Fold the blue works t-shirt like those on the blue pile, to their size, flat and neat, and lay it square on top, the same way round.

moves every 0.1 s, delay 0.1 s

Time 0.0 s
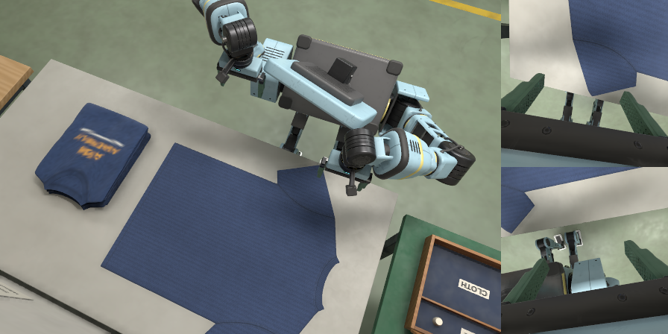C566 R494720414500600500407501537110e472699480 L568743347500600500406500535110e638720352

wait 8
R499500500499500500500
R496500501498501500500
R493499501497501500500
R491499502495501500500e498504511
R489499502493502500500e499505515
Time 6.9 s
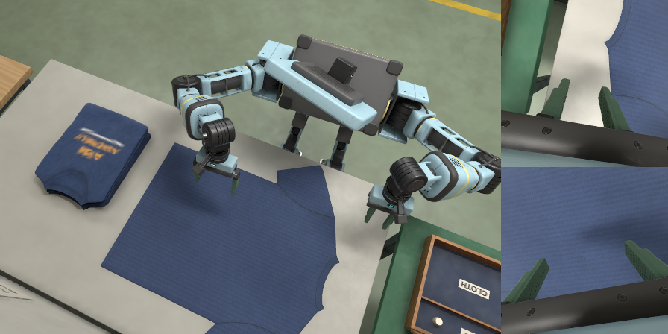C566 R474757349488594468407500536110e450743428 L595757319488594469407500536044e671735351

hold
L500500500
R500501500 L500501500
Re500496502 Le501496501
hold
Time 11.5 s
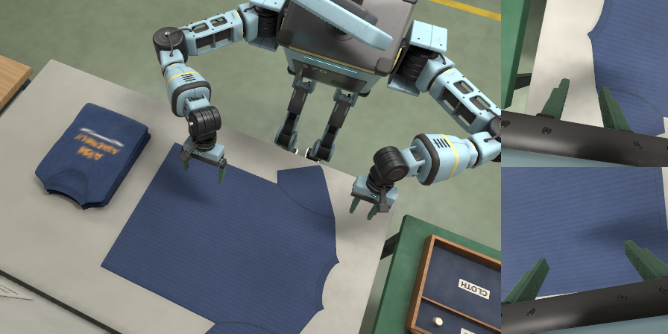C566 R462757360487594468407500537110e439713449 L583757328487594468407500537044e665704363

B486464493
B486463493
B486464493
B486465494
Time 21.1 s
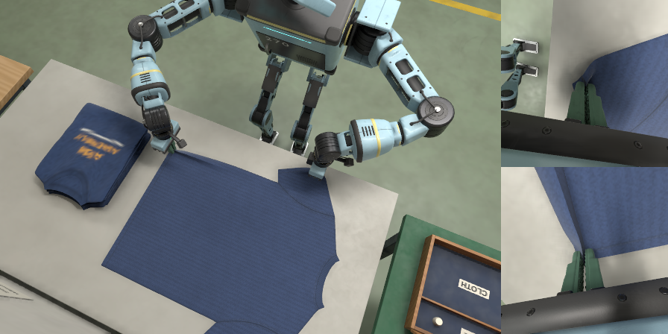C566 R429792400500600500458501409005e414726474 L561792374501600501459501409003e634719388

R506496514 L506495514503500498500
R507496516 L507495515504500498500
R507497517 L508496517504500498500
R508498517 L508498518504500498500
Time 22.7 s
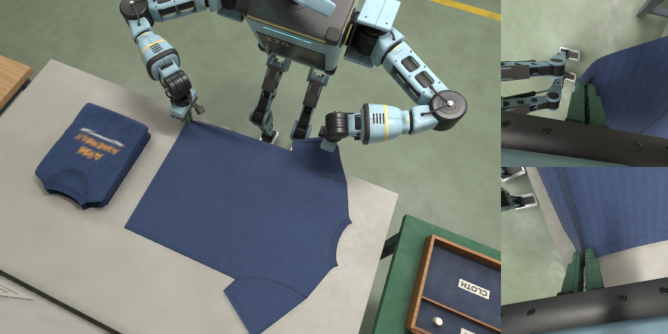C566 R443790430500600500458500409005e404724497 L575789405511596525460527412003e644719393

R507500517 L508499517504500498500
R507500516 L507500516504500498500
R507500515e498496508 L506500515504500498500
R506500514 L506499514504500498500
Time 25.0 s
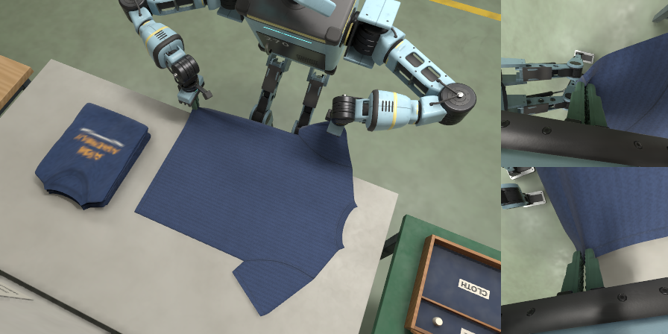C566 R448787442501600500458501409005e403723505 L580777415514594531461534414003e649716397

R498493496 L494477486498500500500
R498493495 L493477484498500501500
R497494494 L492477480498500501500
R497494493 L491478477497500501500
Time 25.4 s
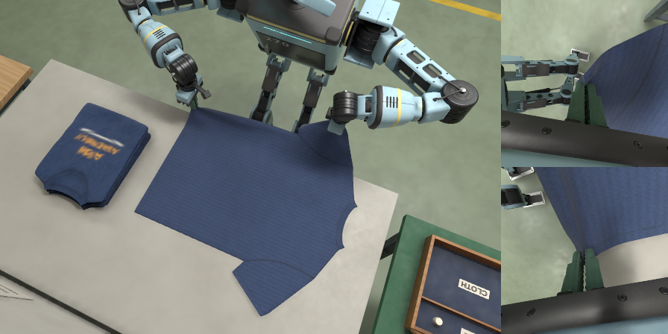C566 R447784441501600500458501409005e403721504 L578767409513595528461531413003e647712396

R497494492e500500497 L489479475497500501500e490488495
R496494491e501496494 L488481473497501501500e489488493
R495495491 L487483470497500501500e487491493
R496495490 L486485467497500501500e485493492
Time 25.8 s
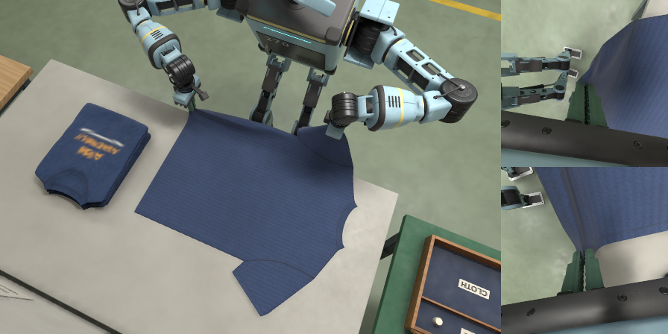C566 R446781437501600500458501409005e403721502 L573758398511596524460526412003e644707394

R496496489 L485488465497500501500e485493492
R495497488 L484491464497500501500
R494498488 L484494462497500501500
R494500488 L483497461497500501500
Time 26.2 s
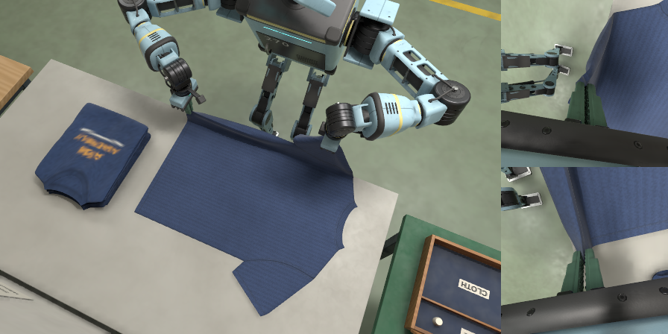C566 R444780432501600500458501409005e404719499 L566753383510597520460522411003e636704390

R495501488 L483501461496500502500
R495502488 L483504462496500502500e479499492
R495502489 L483507462496500501500e477499492
R496503489 L483510463496500501500e477502492
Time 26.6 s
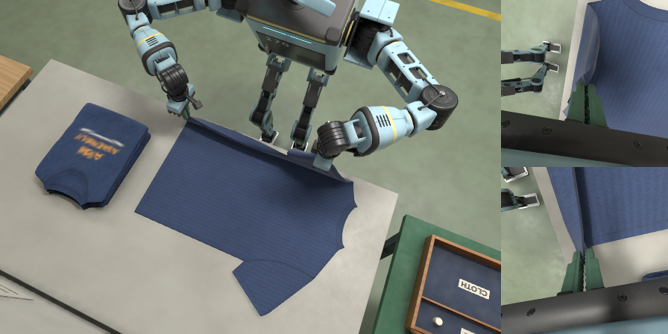C566 R442780427501600501458501409005e405720495 L559753366508598516460518410003e627704386

R496504489 L484514465497500502500e478504493
R495505489 L485516467497500502500e479506494
R496506490 L486519469496500501500
R496506491 L487521471496501501500
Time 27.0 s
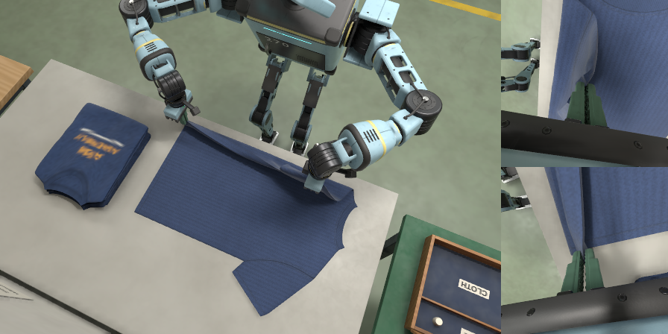C566 R440782423501600501458501409005e405721492 L552759352506599512459514410003e617706383

R496507492 L488522474497501502500
R497508493 L489524477497500502500
R498508493 L490525480497500501500
R499508495 L492525483497500501500
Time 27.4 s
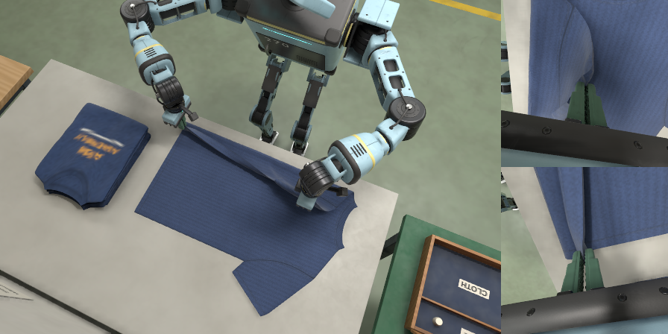C566 R438785419501600500458501409005e406723490 L547769341504600508459509409003e608711381

R498508496e502500497 L493525486497500501500
R499507496 L495525488497500501500
R499507496 L495524490497500501500
R499509498 L497524493497500501500
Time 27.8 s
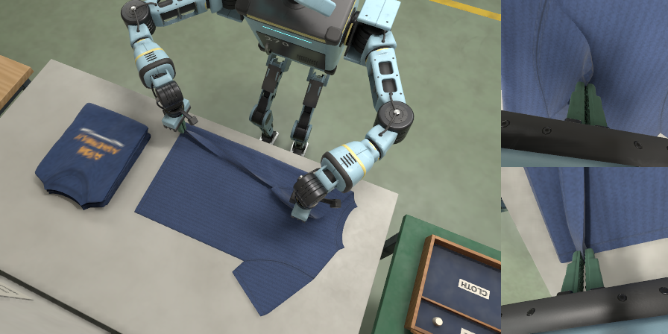C566 R438788417501600500459501409005e407723488 L544780335503600505459505409003e602715381

R500506499 L497520495
R500505499 L498520497498500501500
R500505499 L498519498498500501500
R500505500 L499516499498500501500
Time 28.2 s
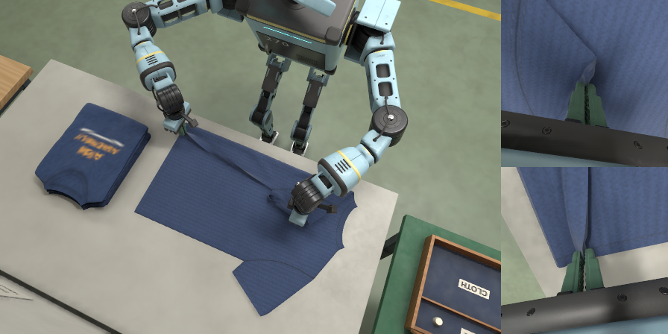C566 R437791417501600500459501409005e408724487 L543789333501600501459502409003e600720381

R500504500 L500509499
L500503500
hold
hold
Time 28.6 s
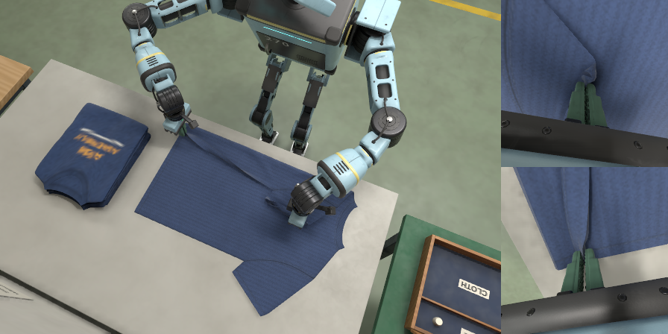C566 R437792417501600500459501409005e408725487 L543792333501600500458501409003e600722381

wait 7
R499499500 L501493500
R499496500 L501485500
R499494500 L502479502
R500494501 L502478505
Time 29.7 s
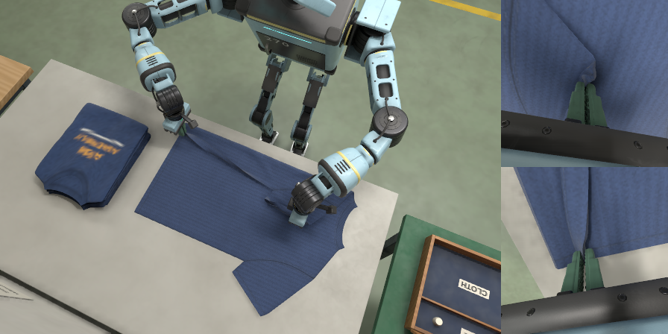C566 R437791417501600500458501409005e408725487 L543789333501600500459501409003e601721381

R501493502 L504476507
R501492503 L505473510
R502492505 L507473514
R502492506 L508472517
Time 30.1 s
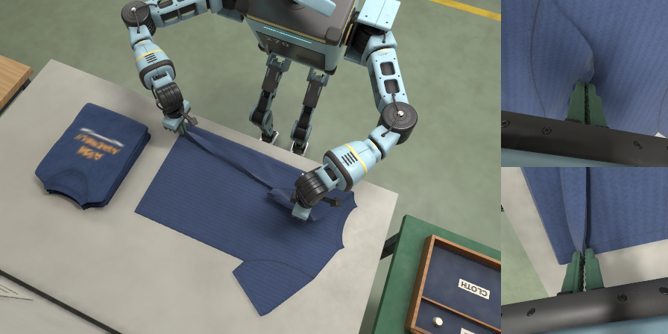C566 R437788417501600500458501409005e407724488 L545779336501600500458500409003e606716381

R503492507 L510473522
R503493508 L512474525
R503494509 L514477528
R504494509 L514479531e525488507
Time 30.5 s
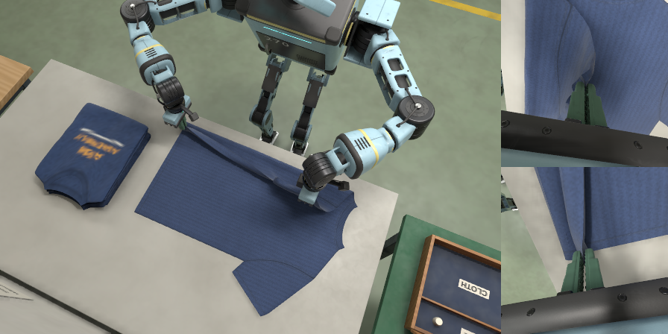C566 R438785420501600500458500409005e406723490 L549767345501600500458500409003e616710383

R505495510e498494505 L514481533e525488508
R505495511e498494506 L515484534
R504495510 L516487534
R504498511 L516491534
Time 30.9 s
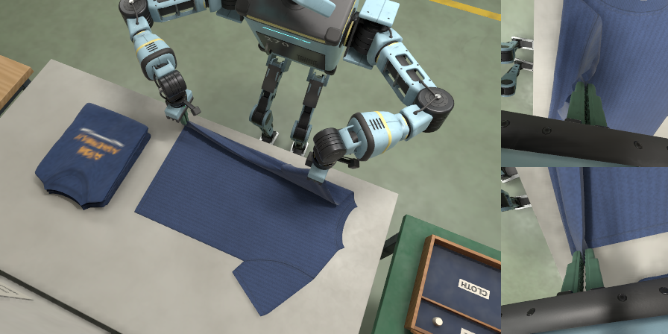C566 R440782424501600500458500409005e405721493 L555759359501600500458500409003e627706386

R504498510 L514492531
R504499509 L513495529
R504500508 L511498526
R503500506 L509499520
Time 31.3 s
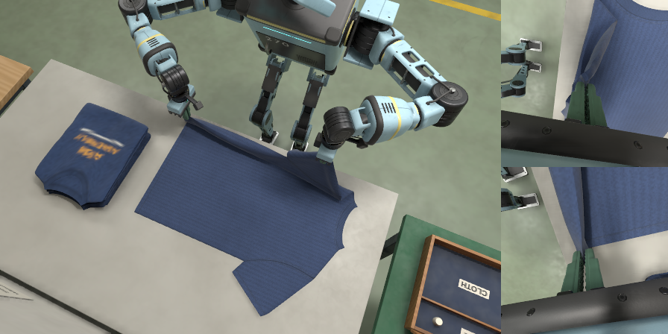C566 R442782429501600500458500409005e404721496 L562756372501600500458500409003e636705390

R500500502 L502499505
R498500497 L496500491
R497501494 L491502482e490497495
R497501493 L490504478
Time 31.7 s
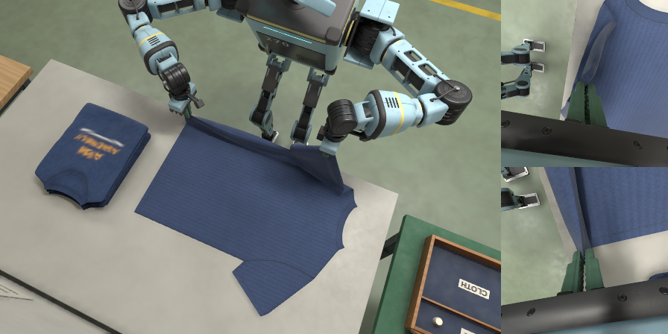C566 R443782430501600500458500409005e404721497 L563755375501600500458501409003e637705391

R497501492 L489505476
R497502491 L489507475
R496503491 L488509473
R496504491 L488512473
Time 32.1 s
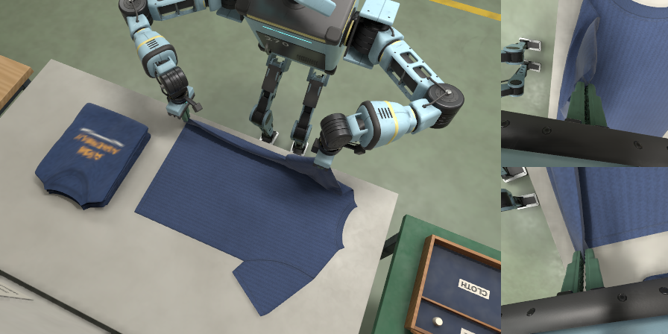C566 R441782426501600500458501409005e405721494 L558757366501600501458501409003e631705388

R496504491 L488514473
R497504492 L488516474
R497505492 L488519475
R497506492 L489521477e483506495
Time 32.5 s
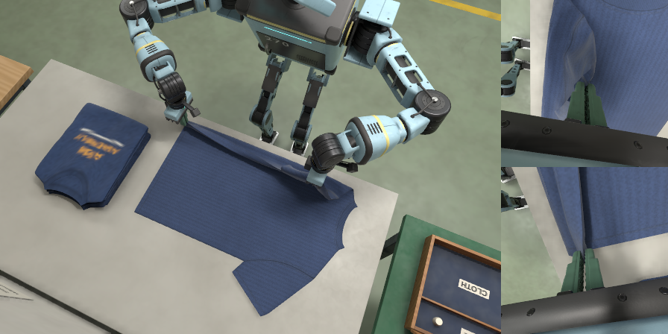C566 R440784423501600501458501409005e406722492 L553763354501600501458501409003e623708385

R497506493 L490522479
R497506494 L491523481
R498506495 L492525484
R498507496 L494525487
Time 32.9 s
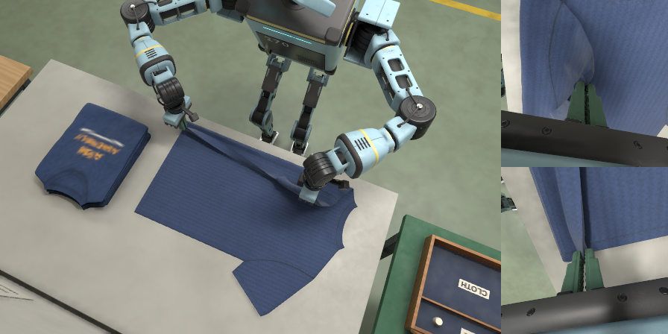C566 R438786420501600500458501409005e406723490 L549773345501600501459501409003e615712382

R498507496 L495524490
R499507497 L496524492
R500506498 L497523494
R500505499 L498521496
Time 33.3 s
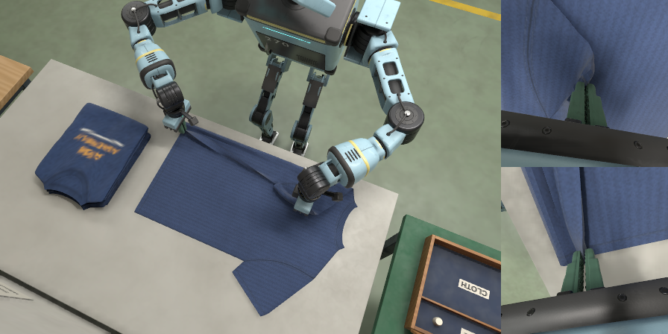C566 R438790418501600500459501409005e407725488 L546783340501600501459501409003e610717381

R500505499 L498518498
R500504500 L499514499
R500503500e500498500 L500509500
Re500498500
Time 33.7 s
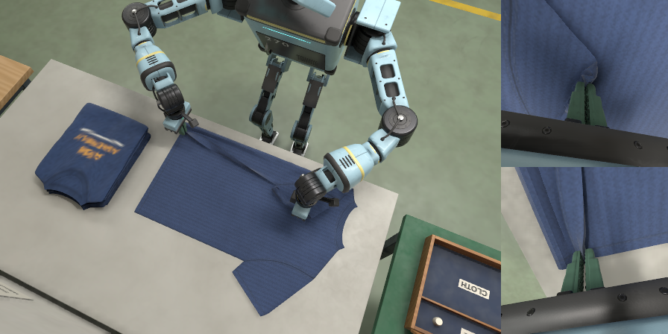C566 R437792418501600500459501409005e407726488 L546791339501600500458501409003e607721381

R500500500
hold
hold
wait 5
R499501498498500501510 L499501498497500502512
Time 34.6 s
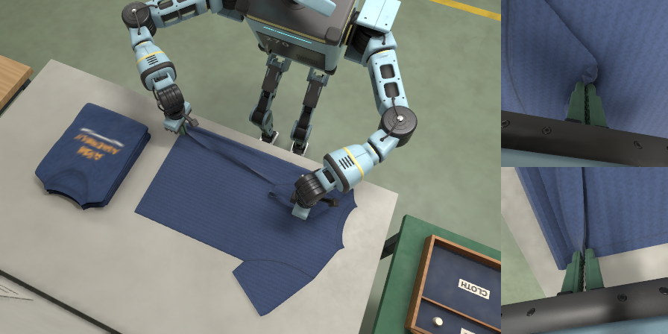C566 R437792418501600500459501409005e407725488 L546792339501600500458501409003e608722381

R498501495495500502519 L498501495495500503521
R497501493493500503500 L498501493494500503500
R497500491493500503512 L496500492493500503509
R497499491494500503500 L496500491493500503500
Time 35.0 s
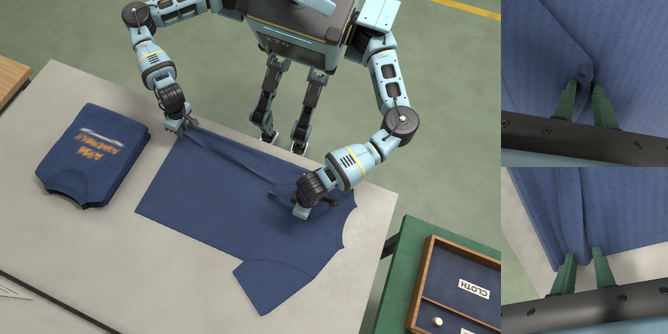C566 R437792416498600494459494409024e407725489 L545792337498600494459494409024e609722381

R496499491494500503507 L496499489494500503507
R496499490493500503500 L496499489494500503500
R496499491493500503500 L495499490493500503500
R497499492493500503500 L496499492493500503500
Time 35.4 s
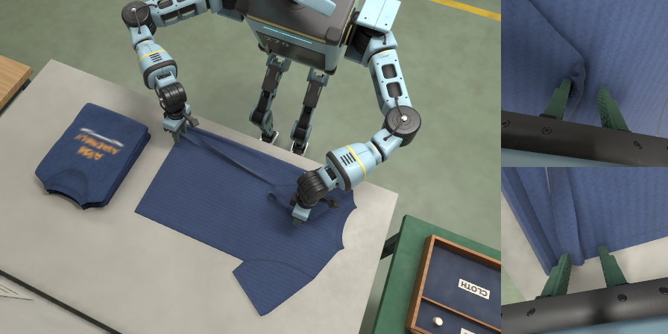C566 R435792412493599485459484410040e407726490 L543792333493599485459484410040e610722382

R498499493494500502500 L497500492494500502500
R498500493496500501500 L497500492496500501500
R497501493 L496501492
R497501493 L496501491
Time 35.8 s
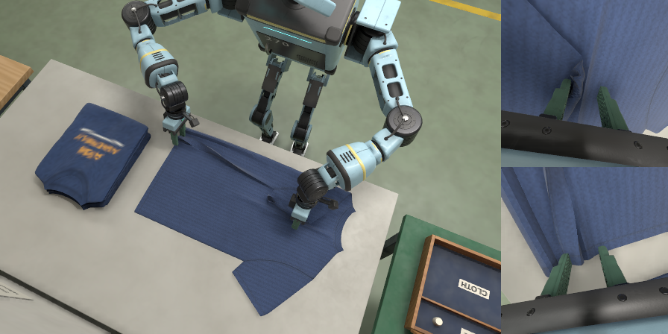C566 R434791409490597477460475412040e406726491 L542791330490597477460475412040e611722382

R497500492 L496501490
R497500491e502497493 L495501490
R497501491 L495501490e489499499
R497501491 L495501489
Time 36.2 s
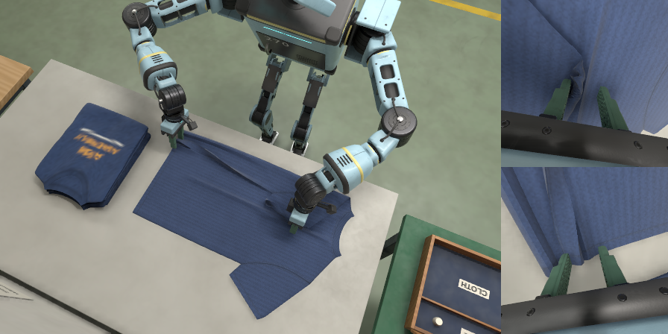C566 R433791406490597477460475412040e407726488 L540791326490597477460475412040e607723381

R496501490 L495501488
R496501490 L495502488
R497500490 L495500488
L497501492
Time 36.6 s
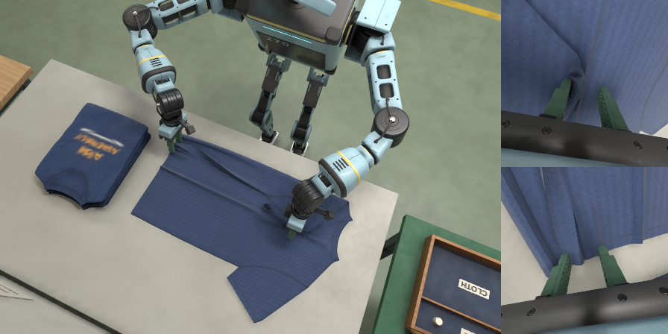C566 R431791402490597477460475412040e408725485 L538791321490597477460475412040e602723381

R499501498
hold
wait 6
R500501500 L500501501
R501501502 L501501503
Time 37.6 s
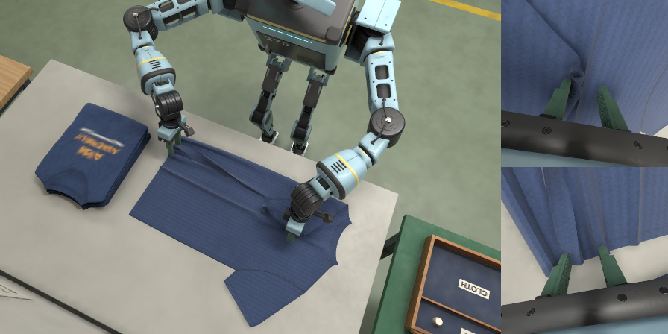C566 R431791400490597477460475412040e409726484 L537791319490597477460475412040e600723381

R502502505 L503501505
R502502507 L504502507
R503502508 L504502508
R503502509 L503502509
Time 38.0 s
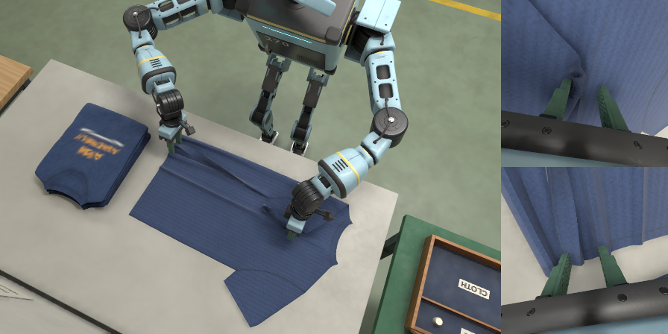C566 R431792402490597477460475412040e408726486 L538792321490597476460474412039e602723381

R503503509 L504503509
R503503509 L504503510
R504503510 L505504511
R504504511 L505504511
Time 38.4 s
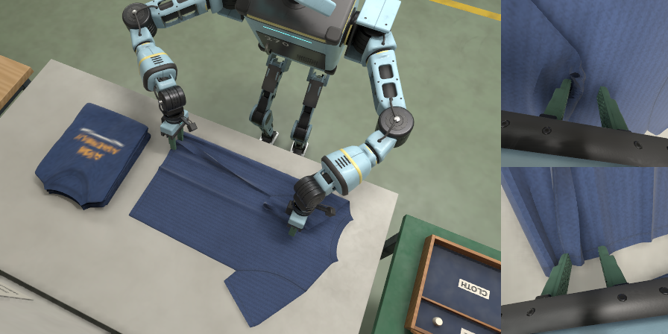C566 R433792406490597476460474412040e407726488 L539792325490597476460474412039e606722381

R504504511 L505504511
R504504511 L506505511
R504504510 L506505511
R504504510 L506505511
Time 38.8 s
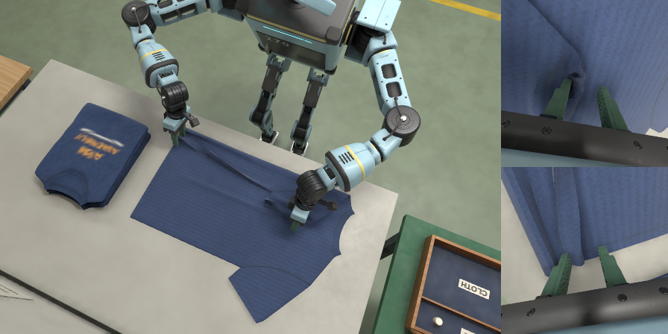C566 R434792410490597476460474412040e406726491 L541792329490597476460474412039e611722382

R503505509 L505505511
R503504509 L504505510
R503504508 L504505508
R503504507 L504505507
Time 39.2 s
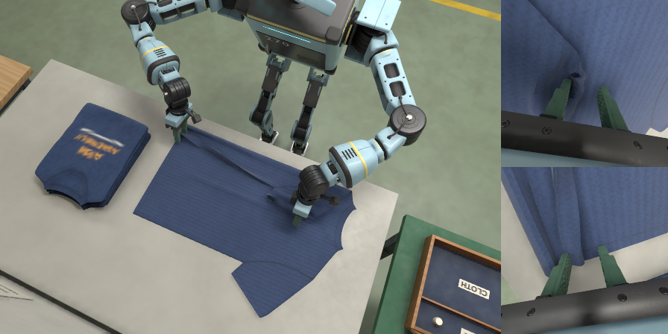C566 R436792414490597476460474412040e406726494 L543792333490597476460474412039e614721382

R502504505 L503505506
R501504503
hold
hold
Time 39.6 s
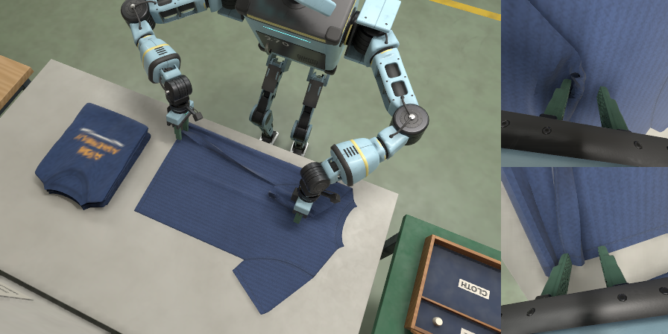C566 R437792415490597476460474412040e405726495 L544792335490597476460474412039e616721382

hold
R500498501 L502499501
R500492501 L502492501
R500487500 L501487500
R500485499 L499485500
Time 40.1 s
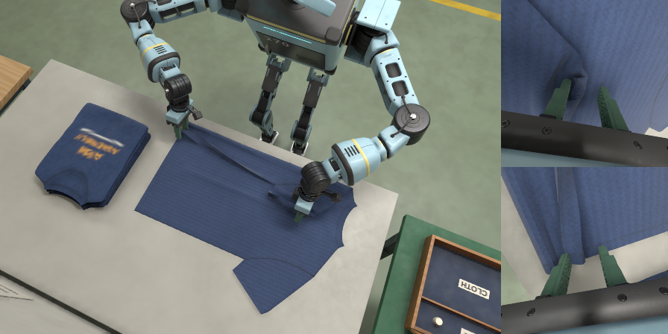C566 R437790416490597477460475412040e405725495 L544790335490597477460475412040e616721383

R500485499 L500485500
R500486500 L500485500
R500486500 L500485500
R500487500 L500487500
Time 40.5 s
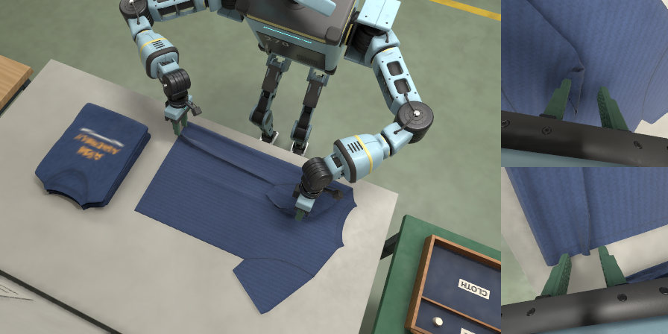C566 R437784416490597477460475412040e405723496 L544783335490597476460474412040e617718383

R500491500 L500492500
hold
hold
hold
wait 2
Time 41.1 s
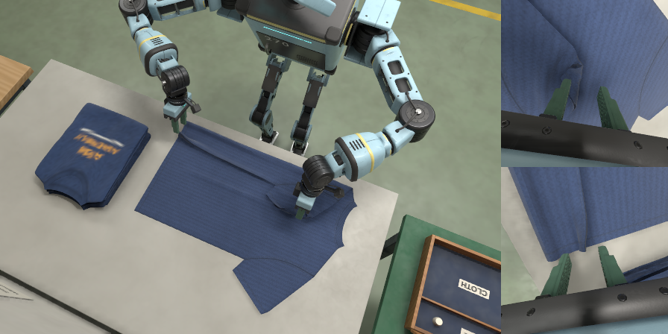C566 R437780416490597477460475412040e405722496 L544780335490597477460475412040e618716383

R500506497 L500506505
R500511495500500501500 L501511511500500501500
R500513494 L501514514
R499511494 L501513512
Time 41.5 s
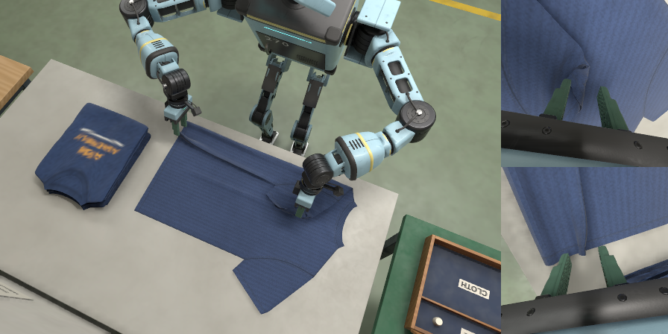C566 R437783414489597477460475412040e405723495 L545783338489597476460474412040e619717383

R499511497 L500514508
R500512499 L500513503
R500509500 L500510500
R499506499 L500506498
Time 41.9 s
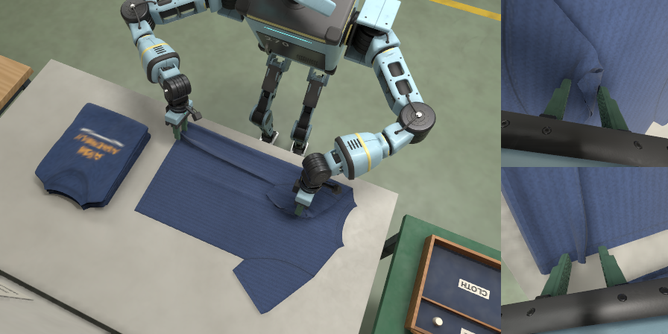C566 R436788413489597477460474412040e406725493 L545789341489597476460474412040e620720383

R498503497 L498503496
R498501495 L497501494
R497500493 L496500492
R497500492e501497495 L496500491
